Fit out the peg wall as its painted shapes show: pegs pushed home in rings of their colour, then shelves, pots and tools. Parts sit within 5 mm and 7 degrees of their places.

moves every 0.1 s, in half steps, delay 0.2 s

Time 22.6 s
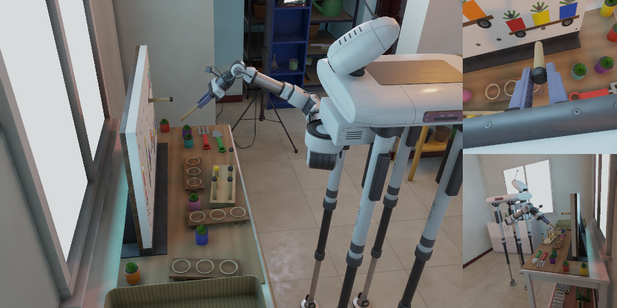C533 R457703662420560491489500599019e582706645

R453466546496500537500
R451468544496500537500
R450470540496500537500
R452472536496500535500
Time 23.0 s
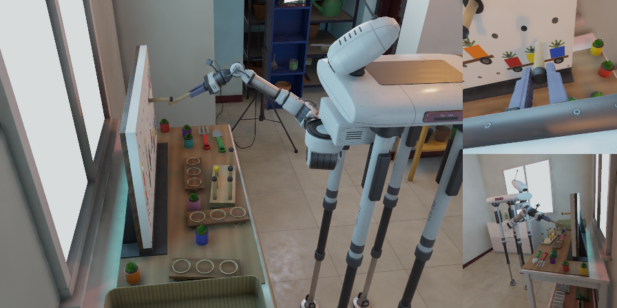C533 R448697671409539490489500599019e574715644

R461476527496500533500
R470482518497502529500
R483490510498502520500
R493494505497500512500
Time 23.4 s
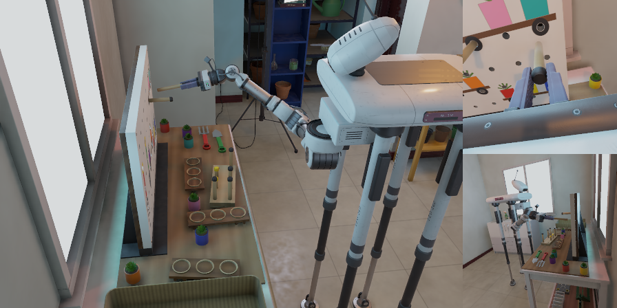C533 R439691678402515489489500599019e565723642

R496498502
hold
hold
hold
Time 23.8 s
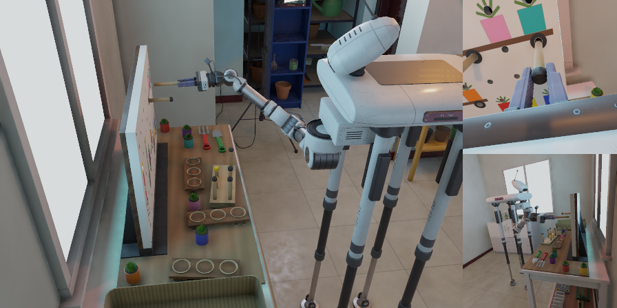C533 R437690679401507489489500599019e563726641

hold
hold
R500498498
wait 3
R496500500
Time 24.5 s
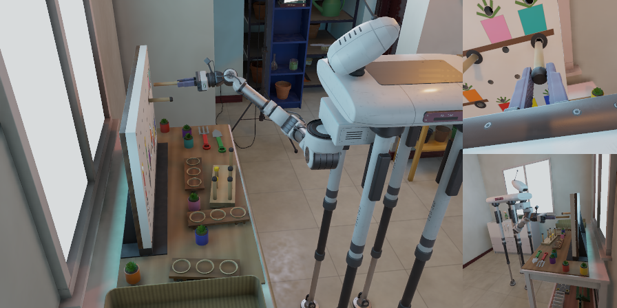C533 R437690679401507489489500599019e563725641

R492500499500500502500
R488498499
R488500501500502502500
R490500499
R492502499
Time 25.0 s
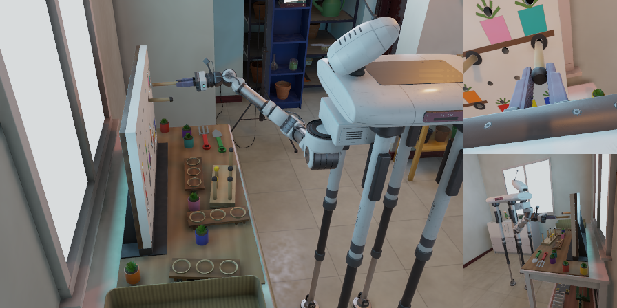C533 R435690679401506489489500599019e562725641

R492500499
R490500499
R488500497
R483500496
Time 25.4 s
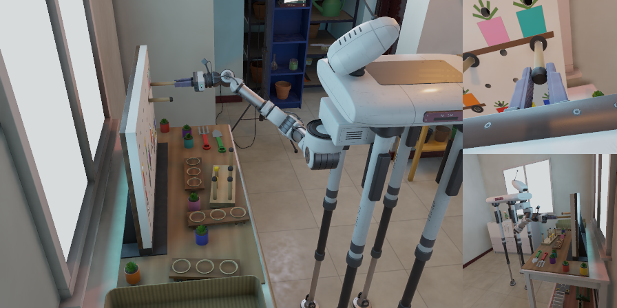C533 R433690678401506490490500599019e560725641

R471500495
R459502493
R455504491
R459504491
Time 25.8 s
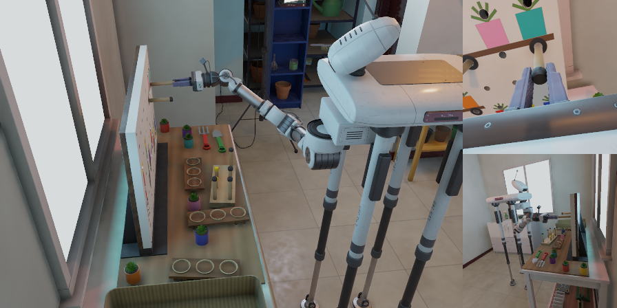C533 R430689679401506490490500599019e557724640

hold
R483502494
hold
hold
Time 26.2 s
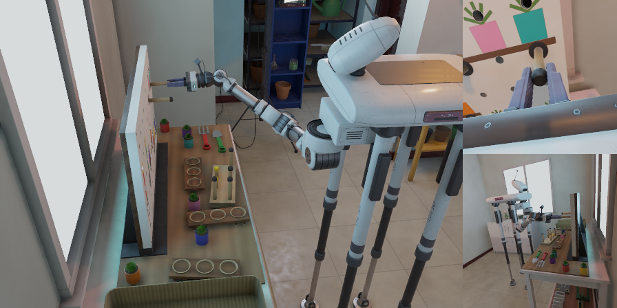C533 R426690678401506490490500600019e554723640

R494504497500500498523
R500504496
R500504498500500500500
hold
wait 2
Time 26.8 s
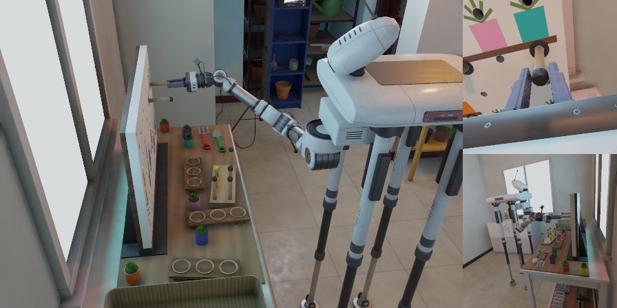C533 R425690677401506490490500599040e554723640

hold
hold
hold
R514500500
R529500503500500498500
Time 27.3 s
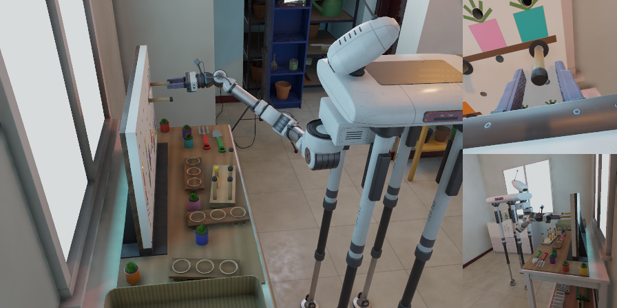C533 R426690677401506490490500599042e554723640

R542504501501500492500
R553508492502500482500
R561514472503498471500
R563520454504498465500
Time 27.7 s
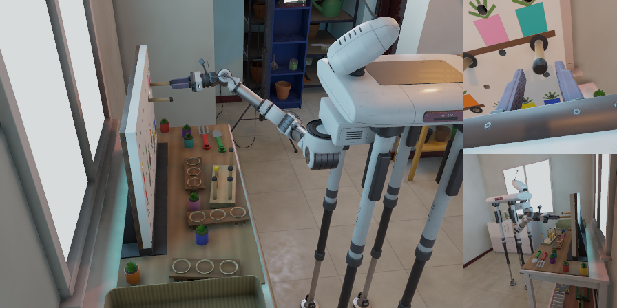C533 R434691677401513490490500600042e563722642

R559526440503500461500
R558530433505500461500
R555530425505500461500
R552528417503500459500
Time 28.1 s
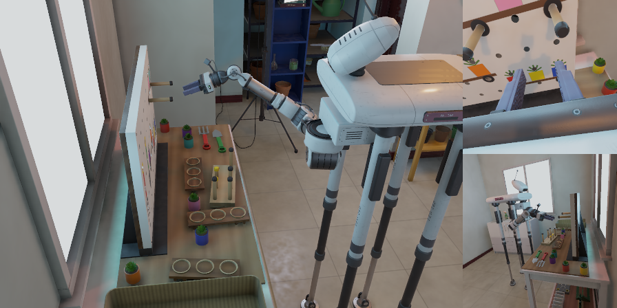C533 R449697663410542491490499600042e578714644

R548528414503498459500
R544528412503498461500
R539528409503498461500
R535528407503498461500
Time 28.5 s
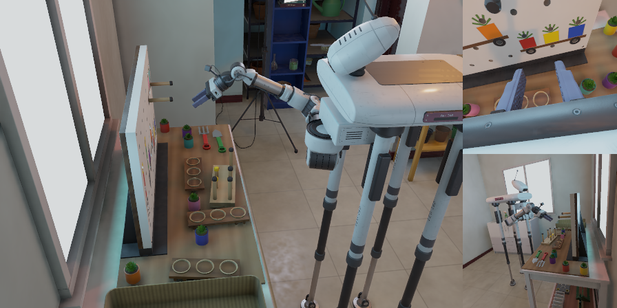C533 R458703646423564492490500600042e585701645

R533530405505500461500
R531530406505500461500
R527530406503500461500
R523532407503498459500
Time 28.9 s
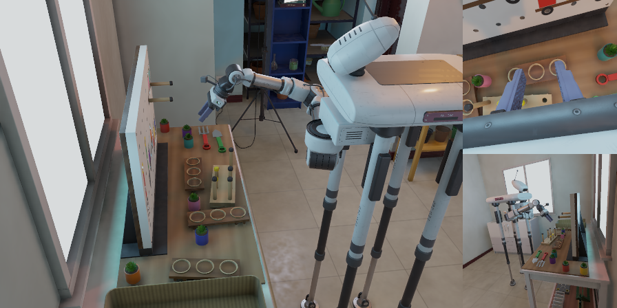C533 R465709626445583495490499600042e582687643

R523534407503498459500
R521536407503500461500
R519538409504500463500
R518540411503500461500
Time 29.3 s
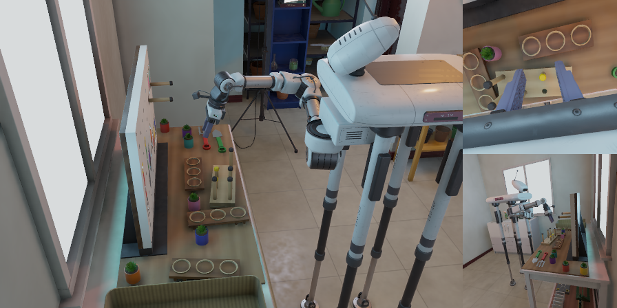C533 R470717605472596497490500599042e569675641

R518542413503500461500
R516542417503500461500
R517542423505500461500
R516540432506500463500
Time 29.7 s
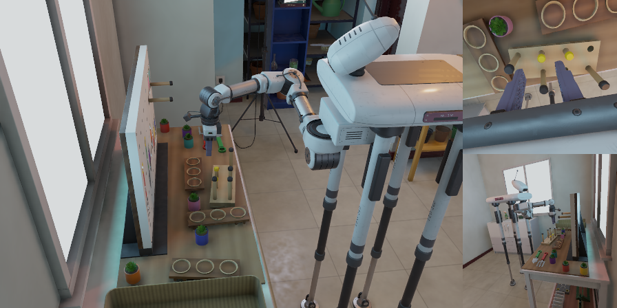C533 R474726586501600500490500599042e550670635

R514536446504498465500
R512528462502500469500
R508516479502500480500
R505508489501500488500
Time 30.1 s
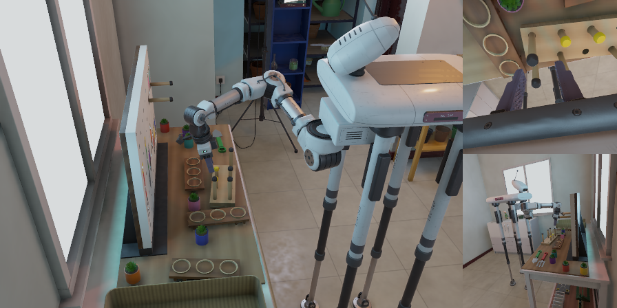C533 R477734574527596503489499599042e533670627

R502502498499500494500
hold
R500500500
hold
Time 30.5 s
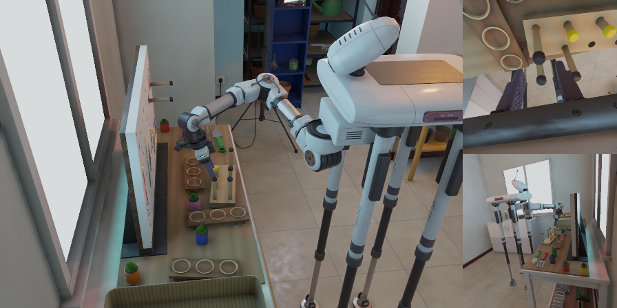C533 R478735573532595503489500599042e530671626

R500502500
R502510500
R504522502
R506540501
R508552501
R508544501
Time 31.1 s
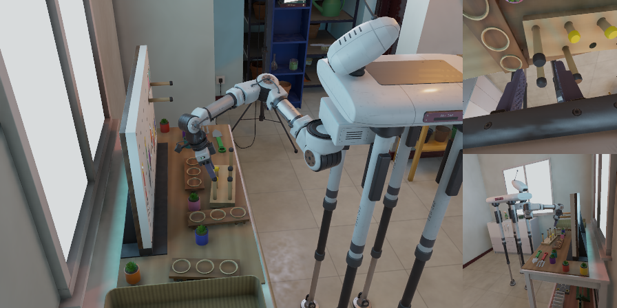C533 R478738573532595503489500599042e530673627

R506528499500500500460
R504516500500500500460
R500508500500500500460
hold
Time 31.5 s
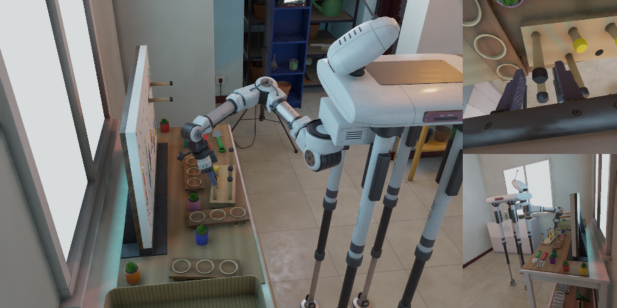C533 R480746573532595503489500599042e529676628

hold
R500500500500500500473
hold
hold
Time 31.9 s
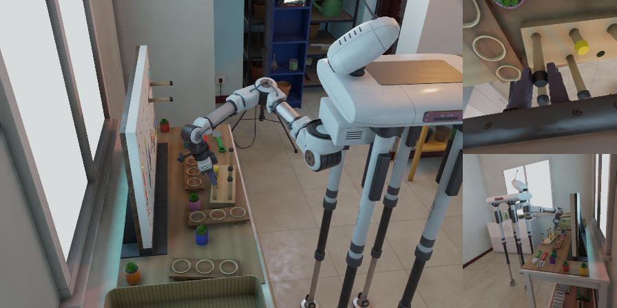C533 R480747573532595503489500599020e529677628

hold
R500488500
R500476500500500502500
R500466500499500506500
R500462500497500512500
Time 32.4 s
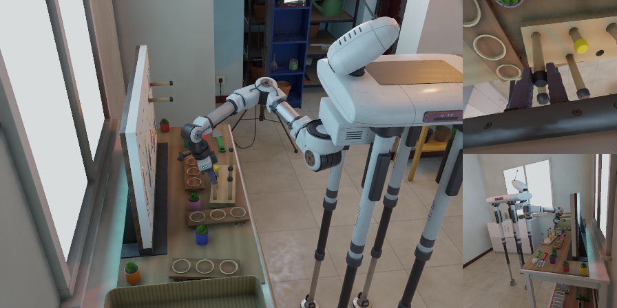C533 R480745573532595504489500599020e530675628

R498464502497500525500
R497470504498500532500e553488524
R497472506496500535500e556510532
R495474507496500535500e552528534
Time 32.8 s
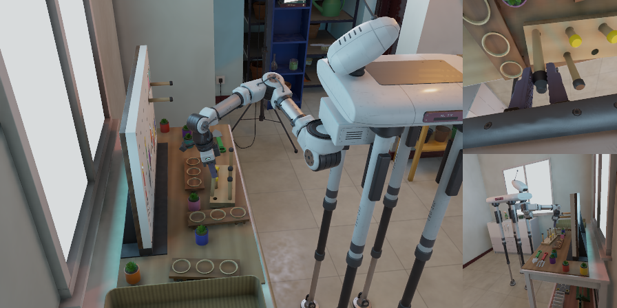C533 R479737574516599502489500599020e538671631

R491474507496500535500e554522530
R489476507494500537500e557514523
R485478508496500537500e555514522
R483480508496500535500e549516518
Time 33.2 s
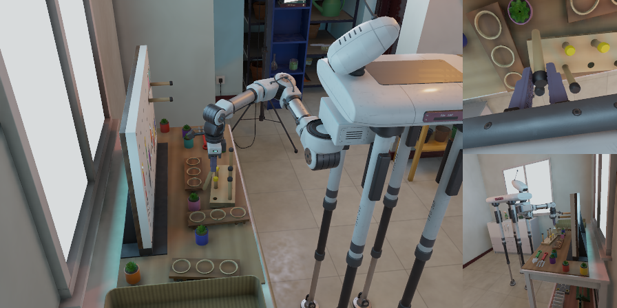C533 R478731575488599499489500599020e550676637

R479484507496500535500
R476488505494500537500
R472490505494500537500
R470492506496500537500
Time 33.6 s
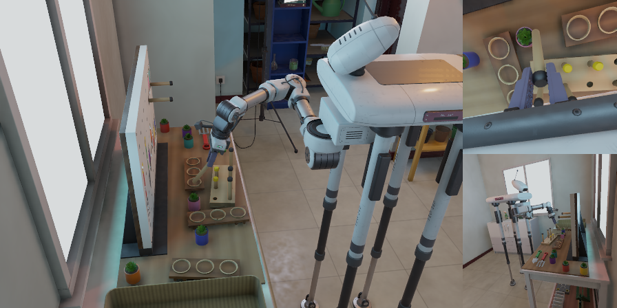C533 R473728577462592496489500599020e561680641

R466496506496500537500
R464500506496500537500
R460502505496500535500
R460506505496500535500
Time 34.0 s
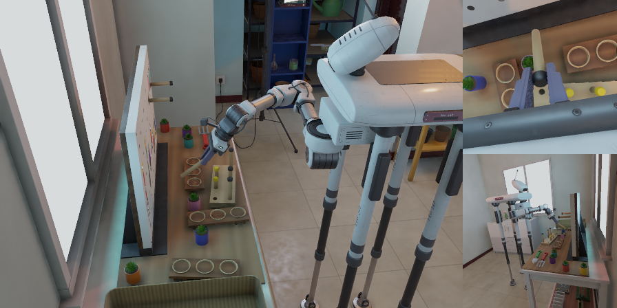C533 R466726578438578494490500599020e567688644

R458508503496500537500
R456508503494500537500
R454510504494500537500
R456512503496500537500
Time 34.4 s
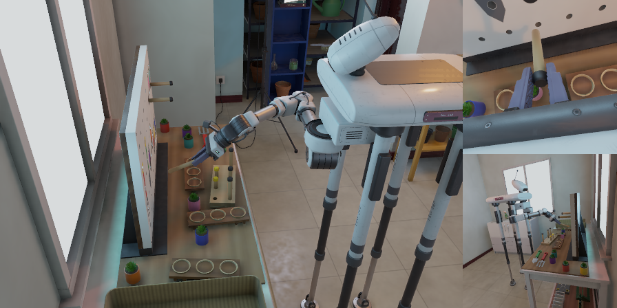C533 R456728579418556491489501599020e570703645

R464510500498500532500
R474506501497500529500
R484502500498500520500e509556489
R492500499499500512500e503530492
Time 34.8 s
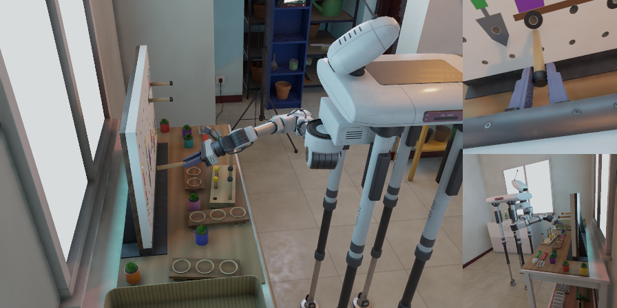C533 R449730579408538490489500599020e571723642

Re500510496
hold
hold
R496498500
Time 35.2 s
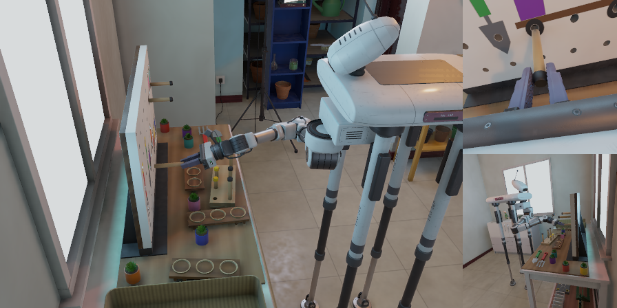C533 R448730579406533490489500599020e571727642

R490498499
R490498497
R490498497
R492498499
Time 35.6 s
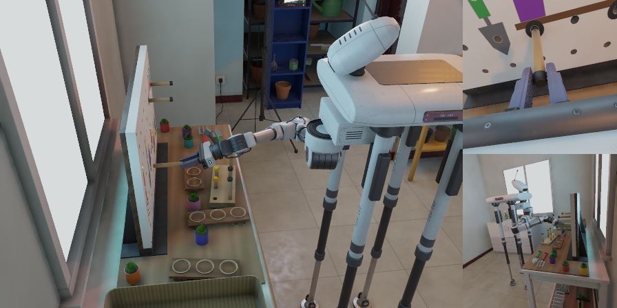C533 R446730579406533490489500599020e570727642

R492500499
R492502499
R490502499
R488502497
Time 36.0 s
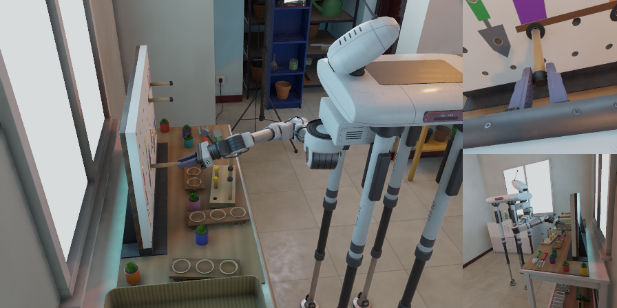C533 R444730579406533490489500599020e568727641

R483500496
R469502496
R457502495e463498496
R457502495e461496495
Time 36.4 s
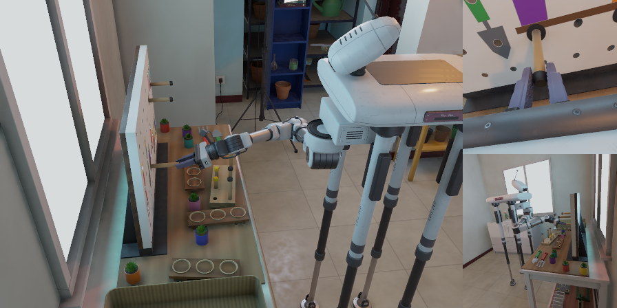C533 R442730578406533490489500599020e564727641

R463502496e467500494
R475502497e479504494
R484502498e490504497
Re492504497
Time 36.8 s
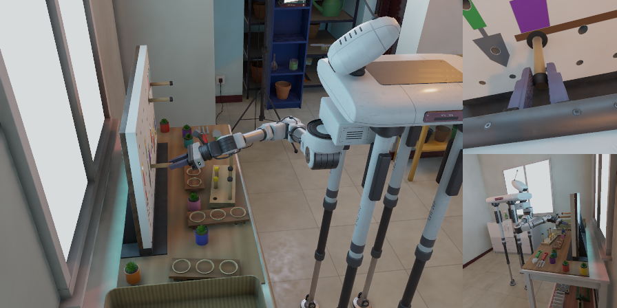C533 R436730577406533490489500599020e559726640

hold
R490502499500500502522
R494502501
R498502504
hold
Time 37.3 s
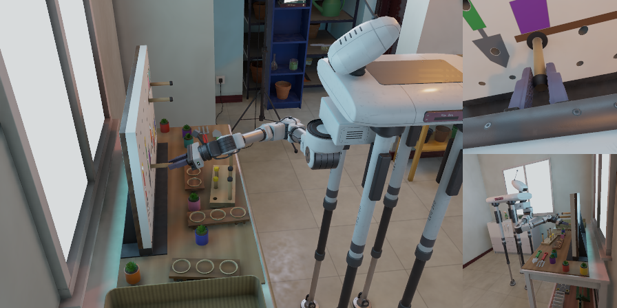C533 R436730577406533490489499599020e559727640

R500500500
hold
hold
hold
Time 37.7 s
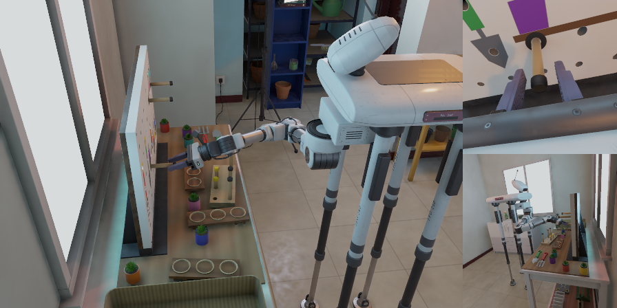C533 R436730578406532490489499599042e559727640

hold
R510498501
R523496503500500498500e521490508
R539496507499500494500e532470512
R552494512500500486500e540454517
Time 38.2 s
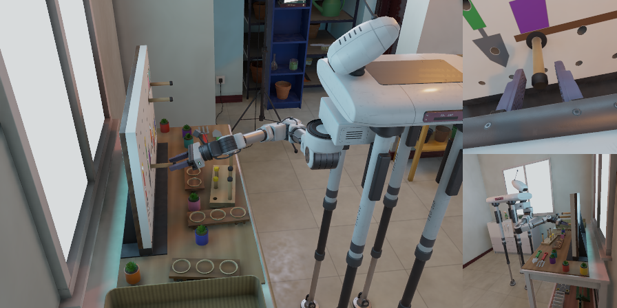C533 R438730578406533490489500599042e562727641

R555494522503500475500e541426519
R552496530504500469500e538398518
R551496538504500465500e540386513
R551494542504500463500
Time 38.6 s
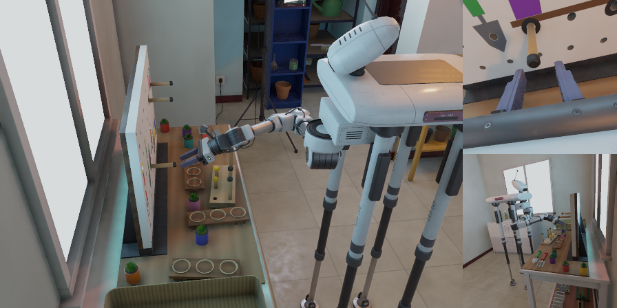C533 R450728582412547491489500599042e570711644

R552492544504500463500
R550494546504500463500
R550496546504500463500
R550498546504500463500
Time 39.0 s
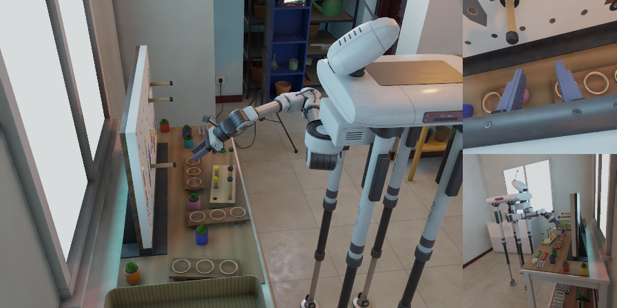C533 R461727592428569493490500599042e579691644

R550500548504500463500
R550500548504500463500
R550502548504500463500
R550504548504500463500
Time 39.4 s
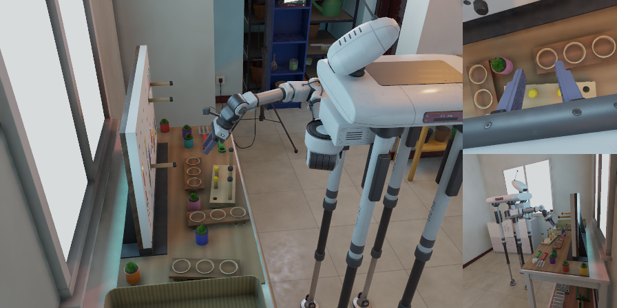C533 R472727602450586495489500599042e584681642

R548506549504500463500
R548510547504500463500
R546512545506500463500
R546516545506500463500
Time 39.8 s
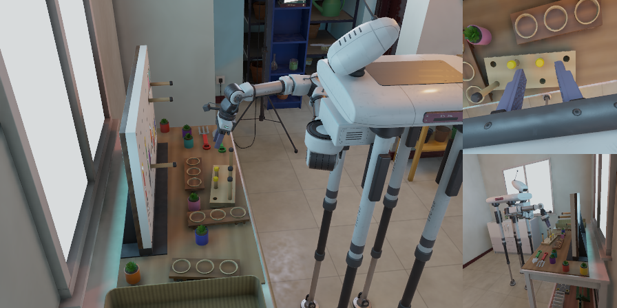C533 R483728613475597497489500599042e584675640

R543518543504500463500
R539520540504500465500
R532518528504500469500
R524514519505500473500
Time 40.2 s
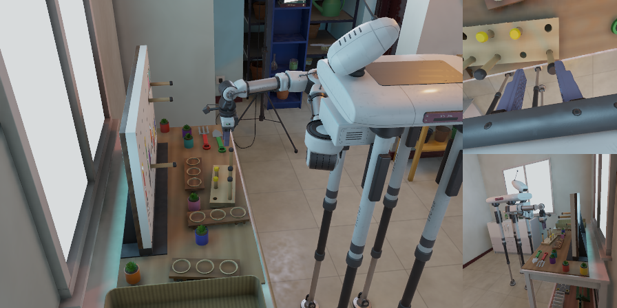C533 R492732622502600500489501599042e580671639

R516510512504500481500
R507506507503500488500
hold
hold
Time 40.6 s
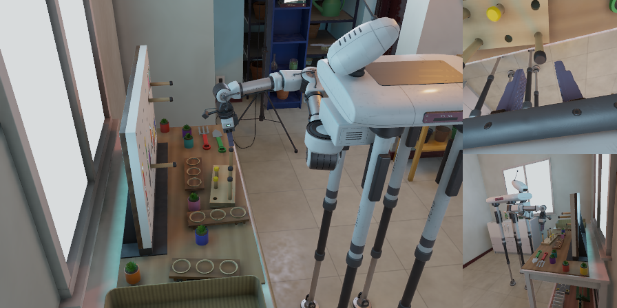C533 R496734625517599502489500599042e575670639

hold
R500510500
R500524500
R502540502
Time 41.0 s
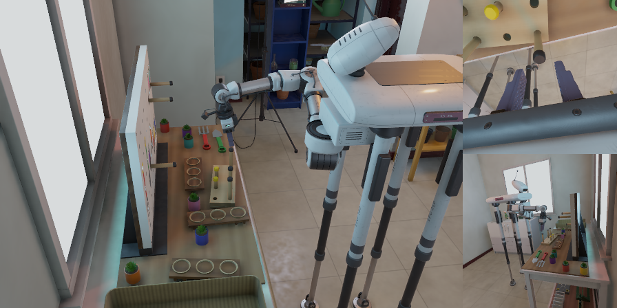C533 R496735625517598502489500599042e574670639

R502550502
R502544502
R502530500500500500460
R502516500500500500460
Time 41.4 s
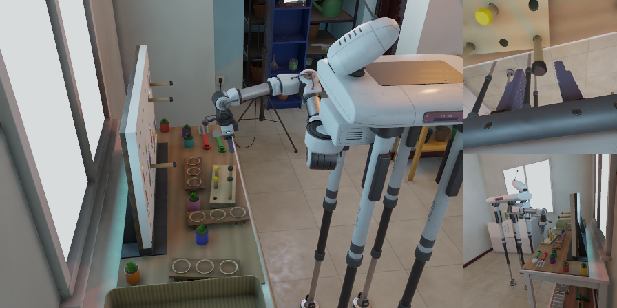C533 R496744625517598502489500599042e574674640

R500506500500500500460
R500502500
R500500500500500500468
hold
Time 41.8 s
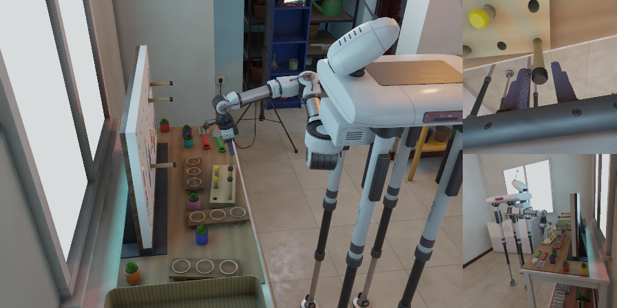C533 R497747625517598502489500599020e574675641

hold
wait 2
R500490500
R500478500500500502500
R498466500499500506500
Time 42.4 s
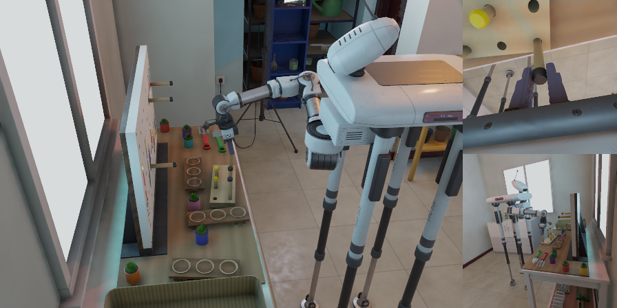C533 R497746625517598502489500599019e574675640

R494462499498500514500
R486472498497500525500
R479482496496500531500
R473486497496500535500
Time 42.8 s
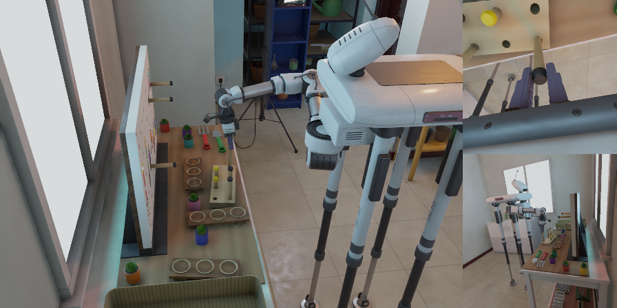C533 R495739625507600501489500599019e580673640

R469486496496500537500
R465486496494500537500
R465486496494500537500
R463488494496500537500
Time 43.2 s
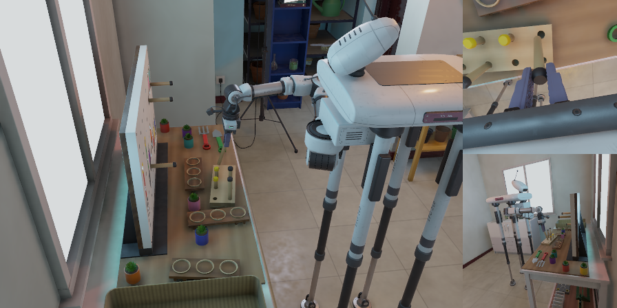C533 R488736624480598498489500599019e589679641

R461488495496500537500
R459490495496500537500
R457490495496500537500
R457492493494500537500
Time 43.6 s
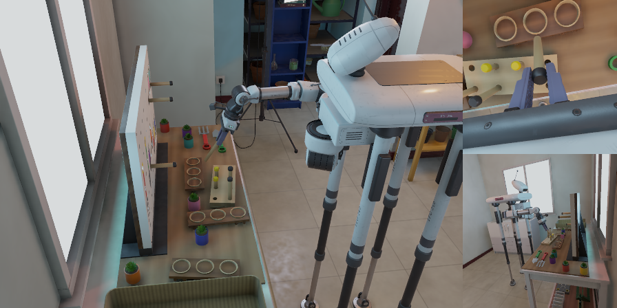C533 R479733623451587495489500599019e595688642

R455494495494500537500
R455494495496500537500
R453494494496500535500
R451496494496500535500
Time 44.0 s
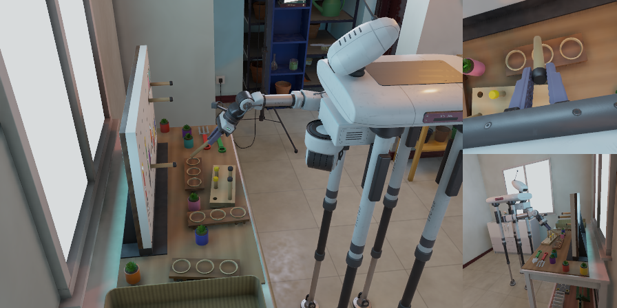C533 R470731622432573493489500599019e598700642

R451498492496500537500
R451500492496500537500
R449500494494500537500
R447500494494500537500
